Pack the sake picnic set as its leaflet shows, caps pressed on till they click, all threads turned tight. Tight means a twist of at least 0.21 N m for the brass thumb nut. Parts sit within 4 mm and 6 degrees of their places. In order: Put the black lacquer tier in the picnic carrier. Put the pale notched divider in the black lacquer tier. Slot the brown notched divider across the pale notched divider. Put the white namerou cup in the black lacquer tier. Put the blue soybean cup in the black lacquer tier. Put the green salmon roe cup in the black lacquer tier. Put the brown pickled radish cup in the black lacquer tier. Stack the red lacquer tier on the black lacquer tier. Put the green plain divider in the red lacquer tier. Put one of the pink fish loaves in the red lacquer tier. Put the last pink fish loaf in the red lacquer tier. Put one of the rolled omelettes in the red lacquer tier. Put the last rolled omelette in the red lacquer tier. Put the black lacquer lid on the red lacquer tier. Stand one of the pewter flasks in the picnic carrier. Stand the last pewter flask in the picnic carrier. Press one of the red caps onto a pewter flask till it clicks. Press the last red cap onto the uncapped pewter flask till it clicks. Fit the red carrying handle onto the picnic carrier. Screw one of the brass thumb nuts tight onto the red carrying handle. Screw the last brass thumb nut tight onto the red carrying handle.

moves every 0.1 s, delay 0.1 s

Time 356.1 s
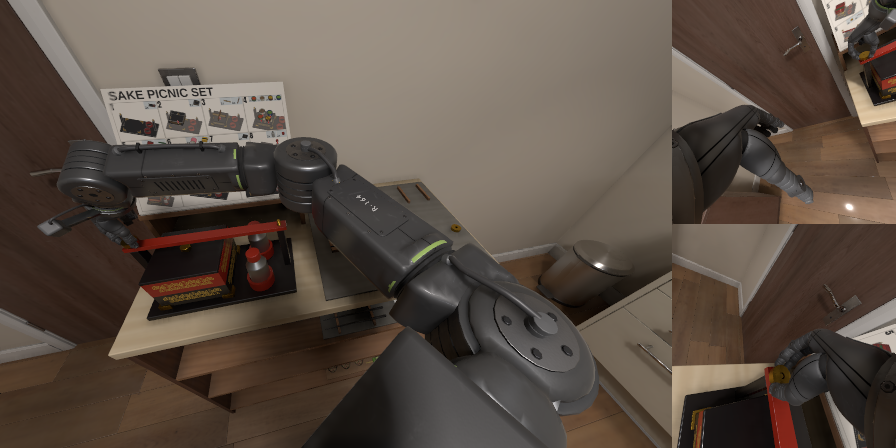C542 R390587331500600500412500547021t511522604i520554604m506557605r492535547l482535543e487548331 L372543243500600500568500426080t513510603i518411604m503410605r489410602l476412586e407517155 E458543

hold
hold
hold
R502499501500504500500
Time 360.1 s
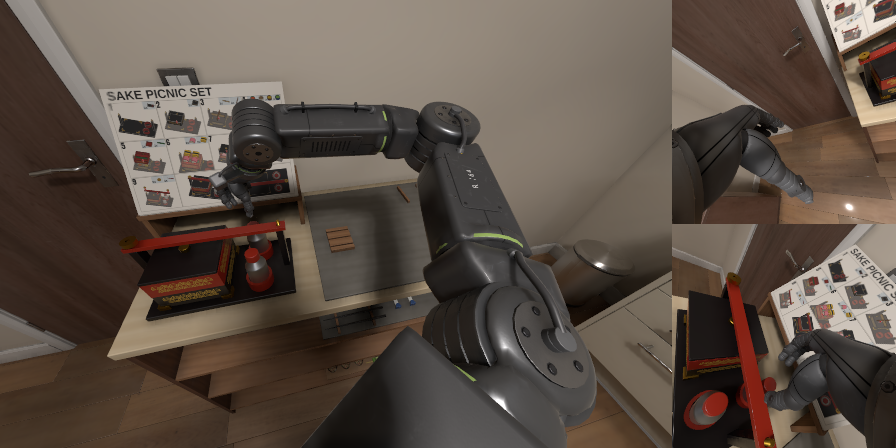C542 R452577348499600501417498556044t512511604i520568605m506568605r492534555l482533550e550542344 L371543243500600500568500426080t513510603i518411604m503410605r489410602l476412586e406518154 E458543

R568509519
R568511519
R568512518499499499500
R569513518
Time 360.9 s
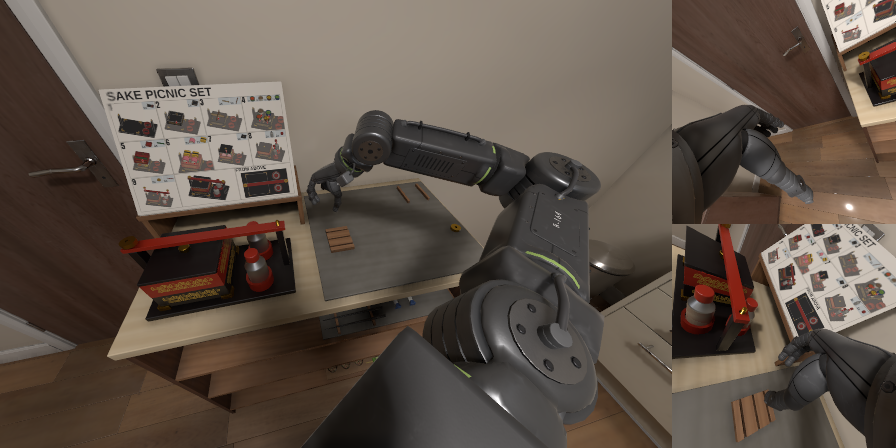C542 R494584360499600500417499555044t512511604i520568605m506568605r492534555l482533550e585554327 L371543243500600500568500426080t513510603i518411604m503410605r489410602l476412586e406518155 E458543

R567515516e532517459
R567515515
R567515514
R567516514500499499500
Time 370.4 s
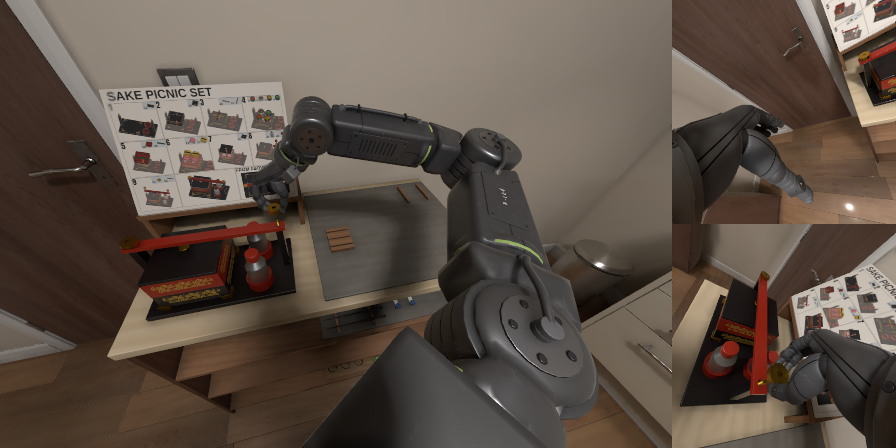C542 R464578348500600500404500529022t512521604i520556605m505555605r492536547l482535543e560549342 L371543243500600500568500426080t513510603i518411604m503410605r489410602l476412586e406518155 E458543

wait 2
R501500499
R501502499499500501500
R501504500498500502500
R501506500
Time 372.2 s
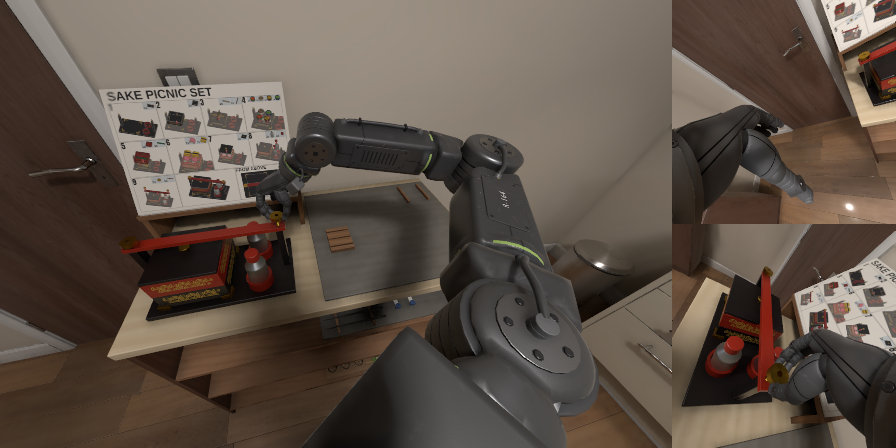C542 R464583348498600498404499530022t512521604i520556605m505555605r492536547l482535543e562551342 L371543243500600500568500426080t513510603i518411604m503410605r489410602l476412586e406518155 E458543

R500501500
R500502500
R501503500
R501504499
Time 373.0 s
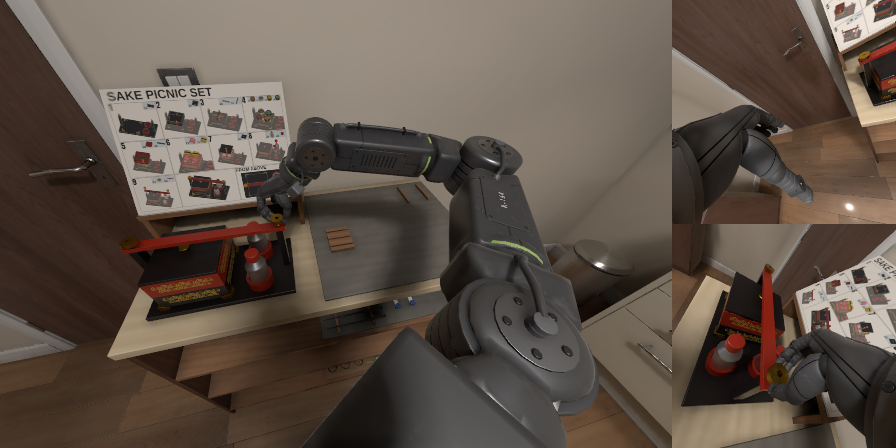C542 R464585348498600498404499529022t512521604i520556605m505555605r492536547l482535543e562552342 L371543243500600500568500426080t513510603i518411604m503410605r489410602l476412586e406518155 E458543

hold
Rt500506499i500496499m500498499
R501499500501501500500t500499500i500499500m500499500
R499499500501501499500i500501500m500501500
R497499500502500498500t500499500i500502500m500502500
R495499501t500499500i500503500m500503500
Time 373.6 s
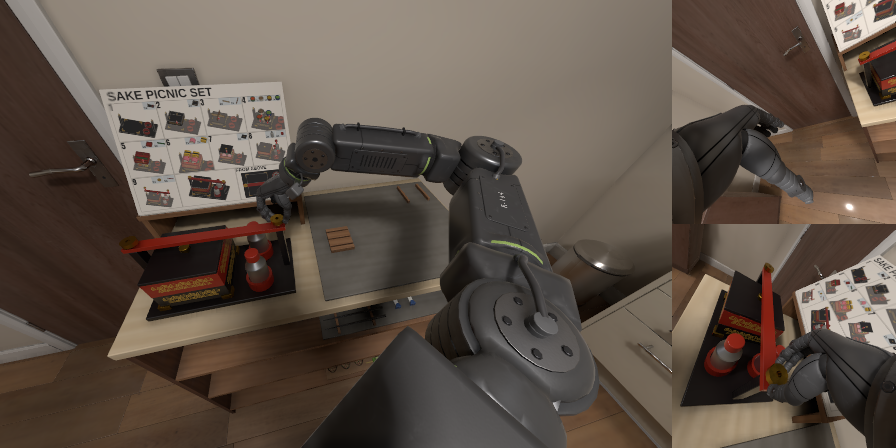C542 R464585349499600499405499530025t513519605i520557605m505556605r492536547l482535543e562552342 L371543243500600500568500426080t513510603i518411604m503410605r489410602l476412586e406518155 E458543

R494499501t500498500i500503500m500503500
R494499500t500493499i500508500m500509500r500500501l500500502
R494499500t500488499i500513500m500514500r500498505l500499503
R491499496t500489499l501497504
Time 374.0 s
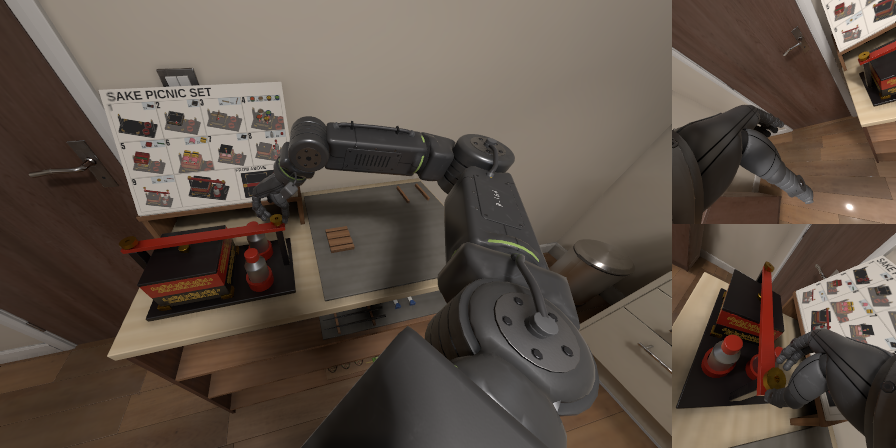C542 R462585349500600500405500530039t512511604i520563605m505562605r492536548l482535544e559551343 L371543243500600500568500426080t513510603i518411604m503410605r489410602l476412586e406518155 E458543

R487499492t500491499r500499503l500498504
R484499491t500499500m500503500r500500502l500500503
R482500494t500503501l500500502
R483500501t500505501r500500502
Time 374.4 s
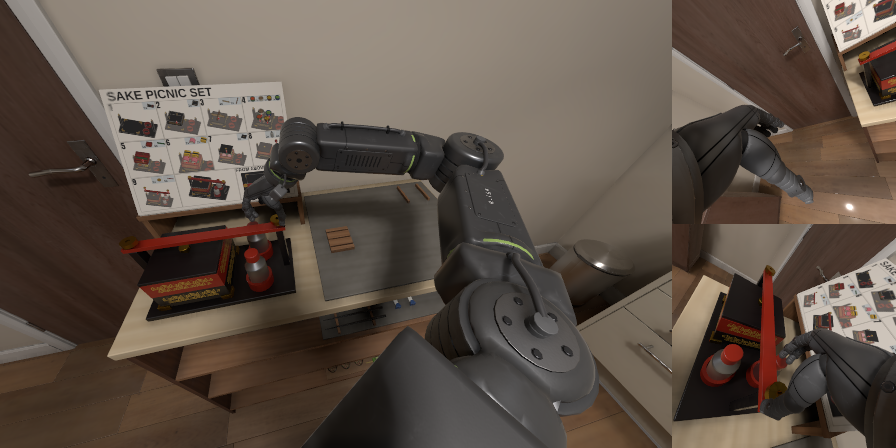C542 R457585347500600500405500530059t513501604i520572605m506572605r492534553l482533548e555551344 L371543243500600500568500426080t513510603i518411604m503410605r489410602l476412586e406518155 E458543

R484500507t500508501l500500501
R488500514t499510501r500500502l500500501
R494500517t495511500
R502500519t492511500
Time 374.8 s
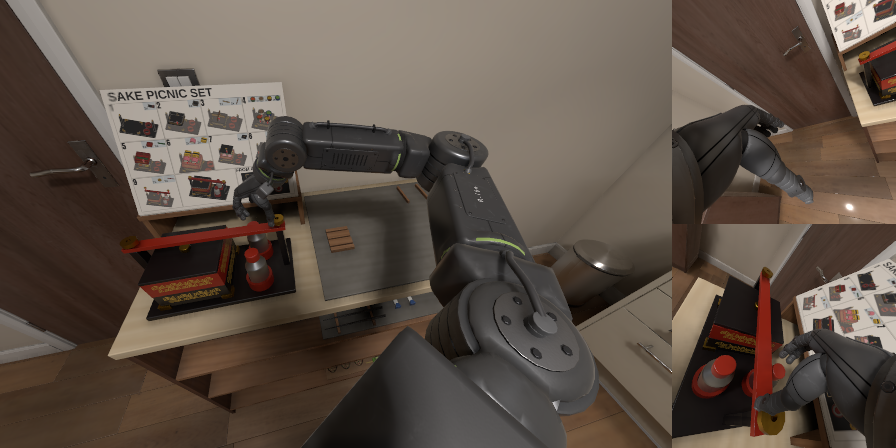C542 R452585349500600500405500530056t520503605i520572605m506573605r492534555l482533550e549551346 L371544243500600500568500426080t513510603i518411604m503410605r489410602l476412586e406518155 E458543

R510500518t490505499
R516500513t491501500
R519499505t499496500
R518499497t502495500e517497495
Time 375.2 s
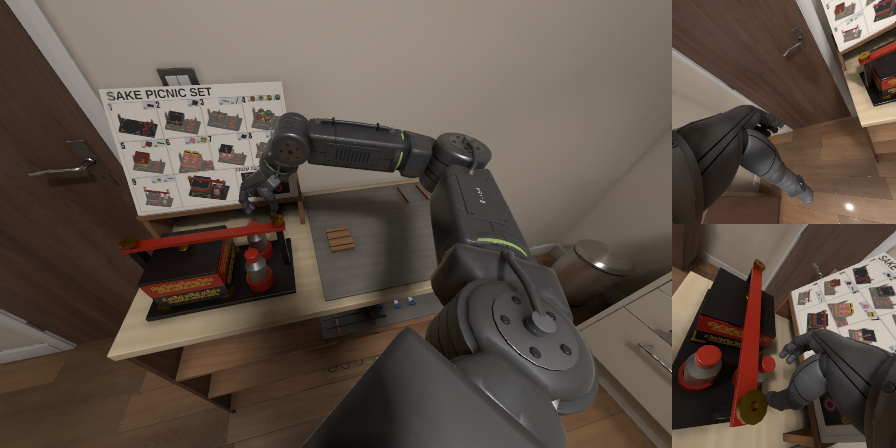C542 R455585354500600500405500530048t510512604i520572605m506573605r492534555l482533550e551551345 L371543243500600500568500426080t513510603i518411604m503410605r489410602l476412586e406518154 E458543

R516500491t503495500
R512500486t503496500
R507499483t504496500
R499499481
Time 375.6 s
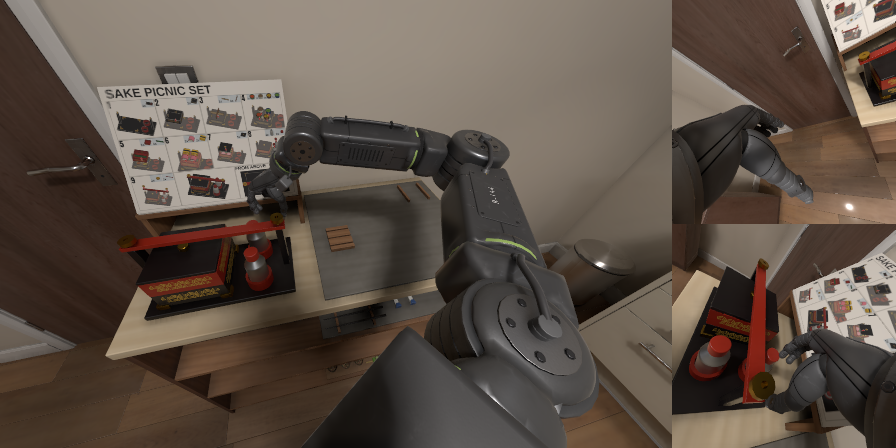C542 R460584352500600500404500530053t509507604i520572605m506573605r492534555l482533550e556550343 L371542243500600500568500426080t513510603i518411604m503410605r489410602l476412586e406517154 E458543

R493499482t506498500
R486500487t506500501
R483500493t506502501
R482500500t504504501
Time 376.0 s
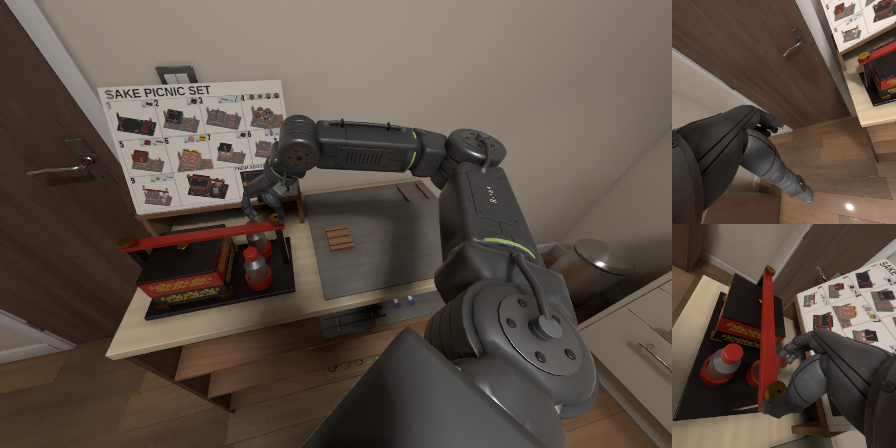C542 R457584347500600500404500530060t513500604i520572605m506573605r492534555l482533550e555549344 L371542243500600500568500426080t513510603i518411604m503410605r489410602l476412586e406517155 E458543

R484500507t502507501
R489500513t500509501
R494500517t497510500
R502500518t495509500
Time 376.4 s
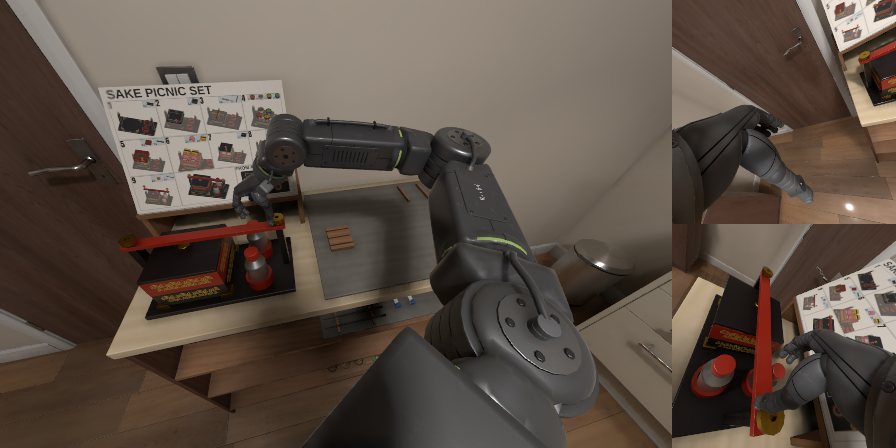C542 R452584350500600499405500530054t522506605i520572605m506573605r492534555l482533550e549549346 L371542243500600500568500426080t513510603i518411604m503410605r489410602l476412586e407517155 E458543

R509500517
R516500512t491501500
R520500506t491498500
R520500499t491494500
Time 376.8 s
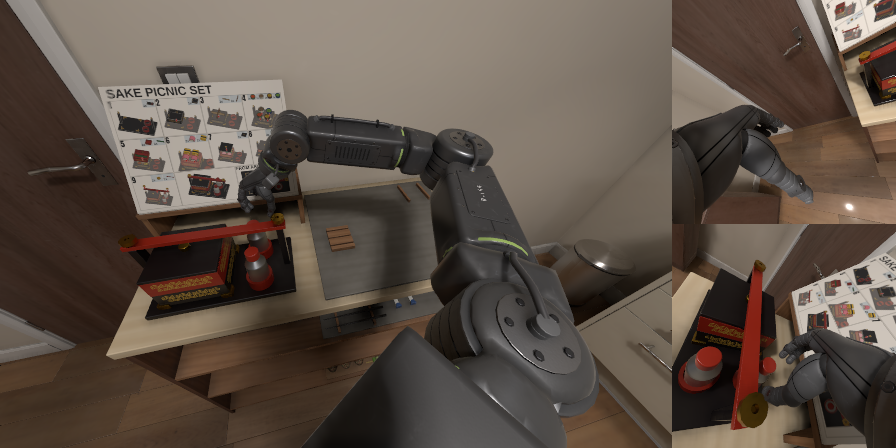C542 R455584354500600500405500530045t516515604i520572605m506573605r492534555l482533550e551550345 L371542243500600500568500426080t513510603i518411604m503410605r489410602l476412586e407517155 E458543

R518500492t494491500
R513500486t498490500
R507500483t500493499
R499500482t502495499
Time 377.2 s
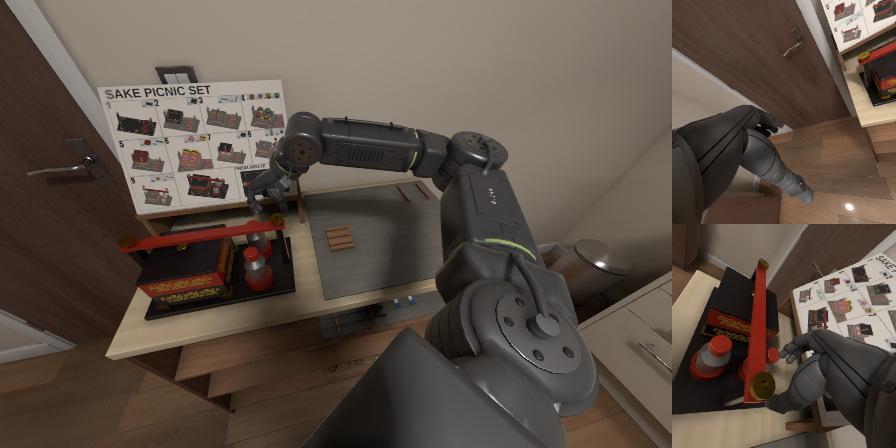C542 R460584352500600500405500530053t507507604i520572605m506573605r492534555l482533550e556550343 L371542243500600500568500426080t513510603i518411604m503410605r489410602l476412586e406517155 E458543

R493500484t503498500
R487499488t505500500
R484499493t505503501
R482499500t505505501
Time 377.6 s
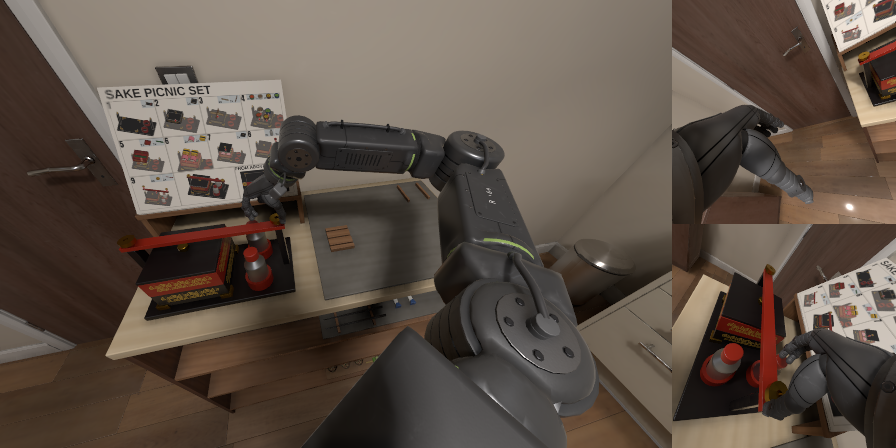C542 R457584347500600500405500530060t510500604i520572605m506573605r492534555l482533550e555550344 L371542243500600500568500426080t513510603i518411604m503410605r489410602l476412586e406517155 E458543

R483500507t503507501
R488500513t500509500e487497503
R494500517t497511500e495496501
R502500519t494509500e501498500
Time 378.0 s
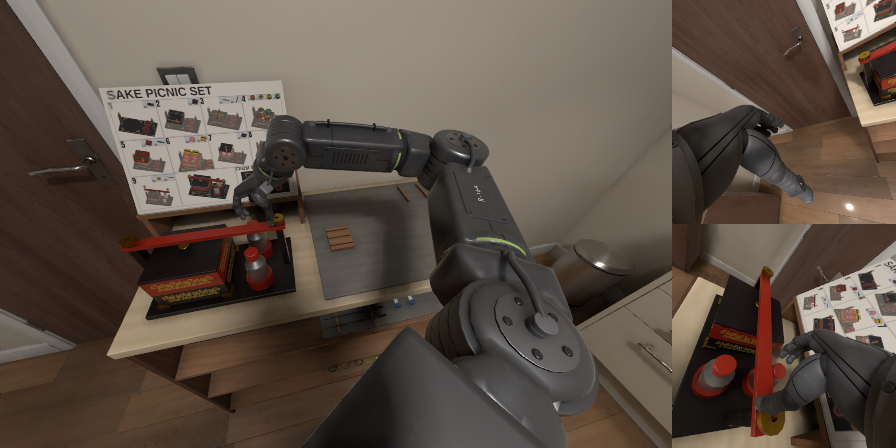C542 R452585349500600499405500530057t520503604i520572605m506573605r492534555l482533550e550551346 L371543243500600500568500426080t513510603i518411604m503410605r489410602l476412586e407518155 E458543

R510500518t492505500
R516500513t491501500
R519500507t491497500
R520500499t493494500
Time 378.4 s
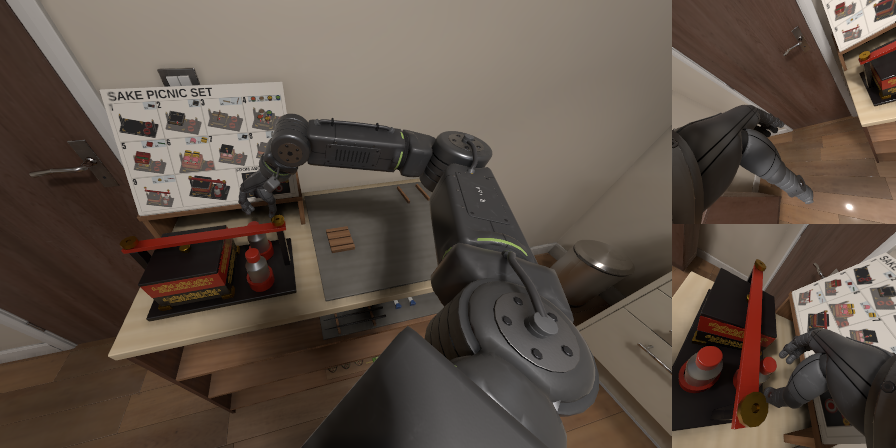C542 R455586354500600500405500530045t513515604i520572605m506573605r492534555l482533550e551551345 L371544243500600500568500426080t513510603i518411604m503410605r489410602l476412586e407518154 E458543

R518500492t496492500
R512499486t501495500
R507499484t504496500
R503499487t504498500
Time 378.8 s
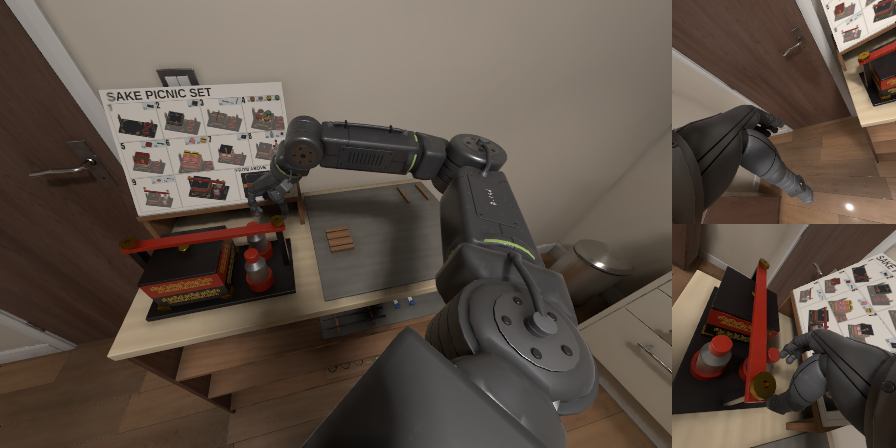C542 R460586352500600500405500530053t508507604i520572605m506573605r492534555l482533550e556551344 L371543243500600500568500426080t513510603i518411604m503410605r489410602l476412586e406518154 E458543

Rt506499501
Rt507500501
hold
Rt503502500
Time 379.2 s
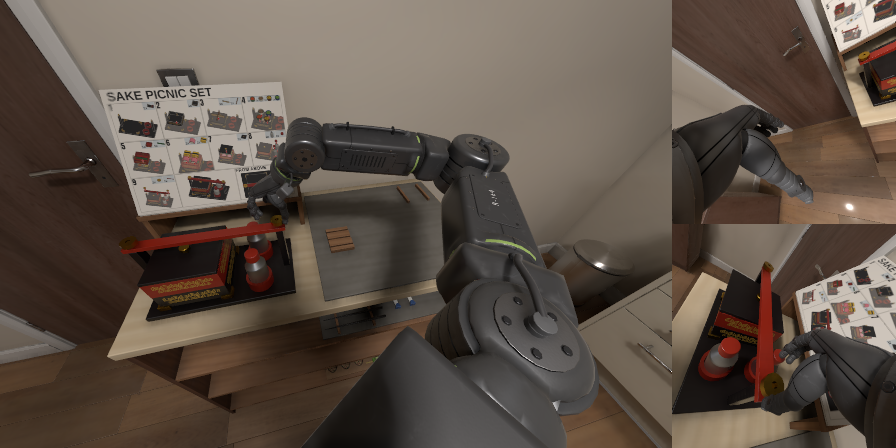C542 R460586349500600500404500530056t513504605i520572605m506573605r492534555l482533550e557551343 L371543243500600500568500426080t513510603i518411604m503410605r489410602l476412586e406518155 E458543

hold
R498500497t501503500
R494500492
R489500490t500503500
R485500491t500504500
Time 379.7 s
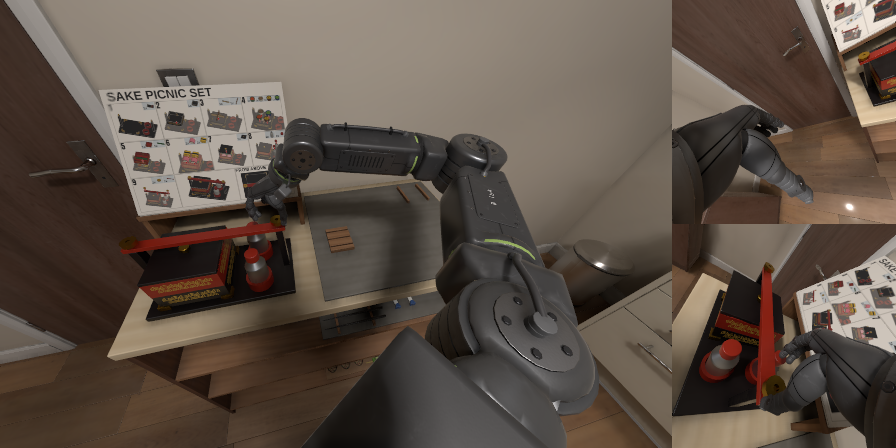C542 R458586348500600500405500530057t513503604i520572605m506573605r492534555l482533550e555551344 L371543243500600500568500426080t513510603i518411604m503410605r489410602l476412586e406518154 E458543

R482500497t501506500
R482500504
R485500510t499509500
R491500515t496509500
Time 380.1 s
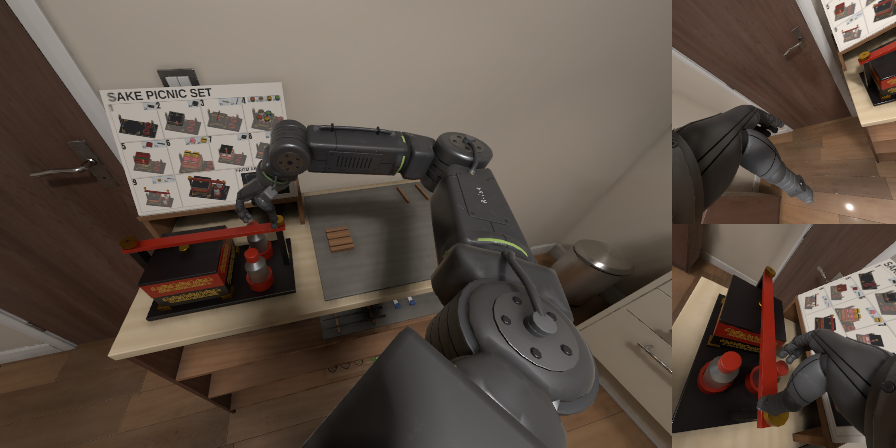C542 R453586348500600500405500530057t517503604i520572605m506573605r492534555l482533550e551551345 L371544243500600500568500426080t513510603i518411604m503410605r489410602l476412586e406518155 E458543

R499500518501500500500
R506500518t493504500
R513500515t493500500
R517499510t493497500
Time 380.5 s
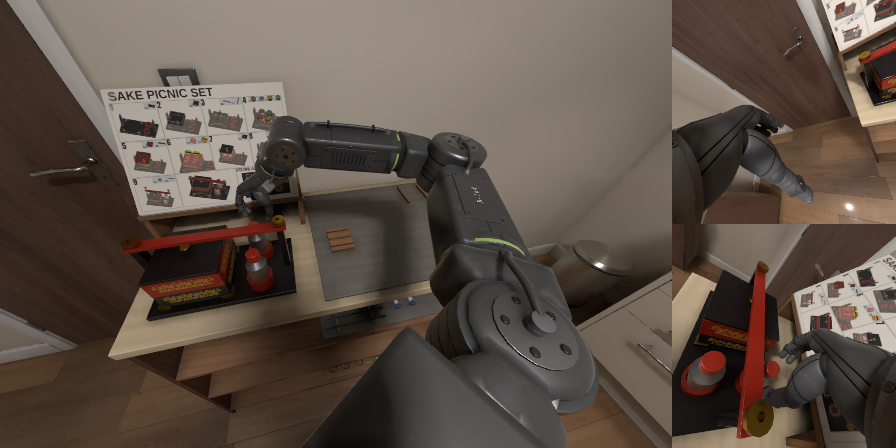C542 R453586353500600500405500530046t515513604i520572605m506573605r492534555l482533550e550551346 L371544243500600500568500426080t513510603i518411604m503410605r489410602l476412586e407518155 E458543

R519499502t497495500
R518499494t499494500
R515500489t502495500
R509500484t503496500e509496497
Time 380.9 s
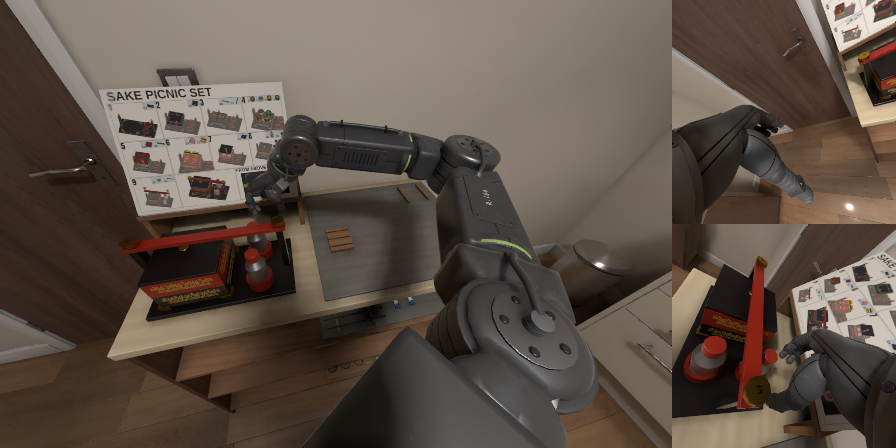C542 R458586353500600500405500530050t508510604i520572605m506573605r492534555l482533550e554552344 L371543243500600500568500426080t513510603i518411604m503410605r489410602l476412586e406518154 E458543

R503500482t505496500e502496499
R496499482t505498500
R489499485t506499501
R484499489t506502501
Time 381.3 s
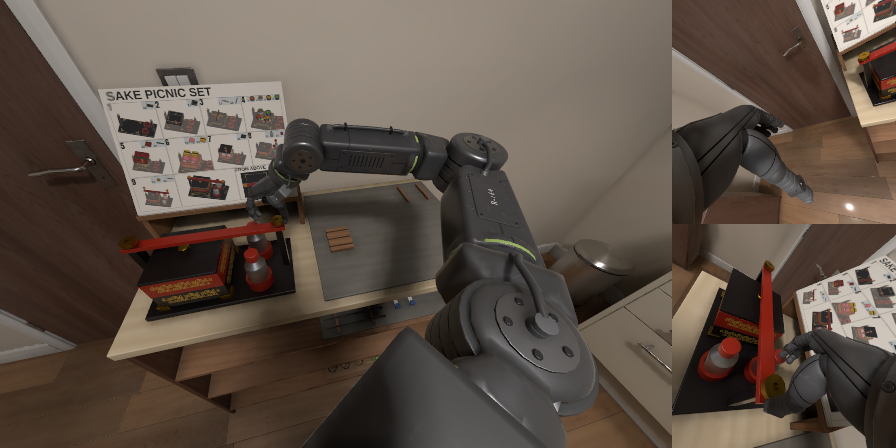C542 R459586348500600501405500530057t510503604i520572605m506573605r492534555l482533550e556551343 L371543243500600500568500426080t513510603i518411604m503410605r489410602l476412586e406517154 E458543

R482499496t506504501
R482499504t504507501
R487500511t500506500
R492500515t497507500
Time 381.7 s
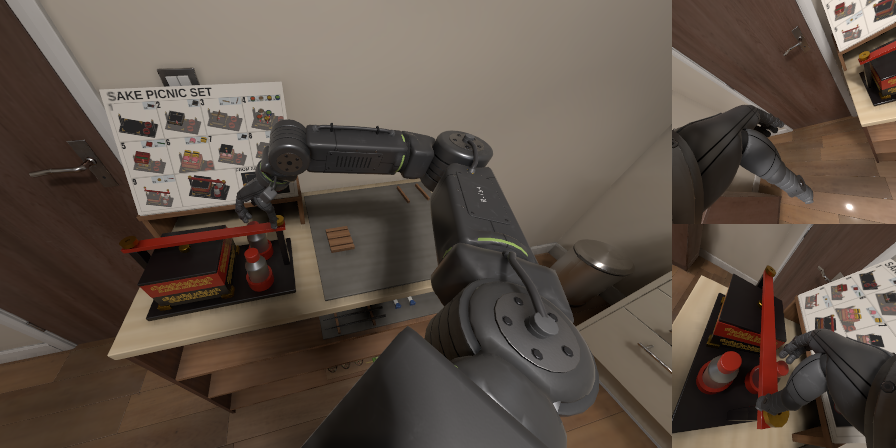C542 R453586348501600500405501530055t518505605i520572605m506573605r492534555l482533550e550550346 L371543243500600500568500426080t513510603i518411604m503410605r489410602l476412586e406517155 E458543

R500500517t496505500
R506500518t493503500
R513500515t492500500
R518500510t491497500
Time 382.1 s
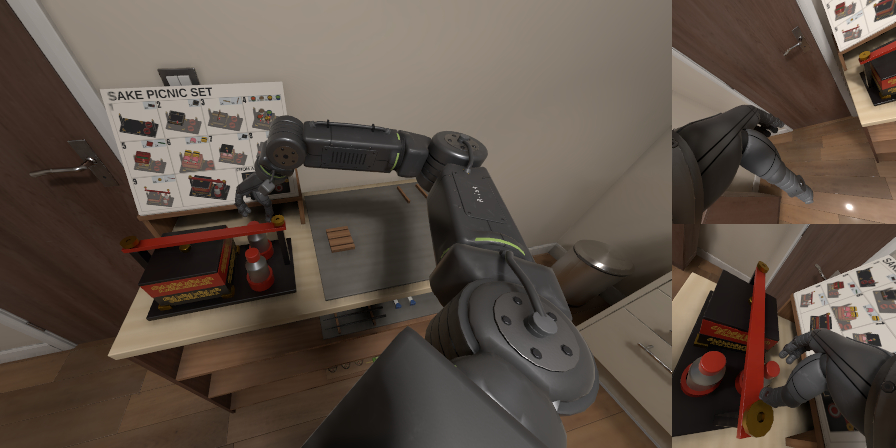C542 R453586353500600500405500530048t518512605i520572605m506573605r492534555l482533550e550551346 L371543243500600500568500426080t513510603i518411604m503410605r489410602l476412586e407518155 E458543

R520500502t492494499
R520501494t495492499
R516500488t498492499
R510500484t502496500
